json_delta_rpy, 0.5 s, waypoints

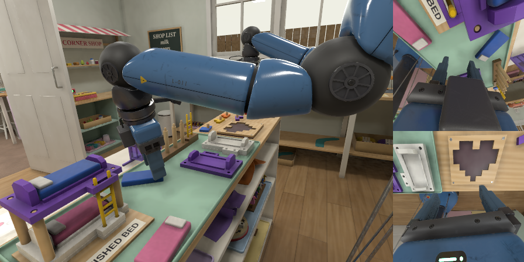R 539 -271 171, 1 1 -100, 24 -97 0, 94. L 548 281 107, 6 -25 -97, 87 -46 17, 47. Camera 220 589 329, 53 -78 -32, -83 -55 -5

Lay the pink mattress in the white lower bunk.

{"right": {"position": {"x": 0.1, "y": -0.1, "z": -0.2}}, "left": {"position": {"x": -22.4, "y": 19.5, "z": -6.9}, "rotation": {"roll": 2.1, "pitch": -9.6, "yaw": -33.6}}}
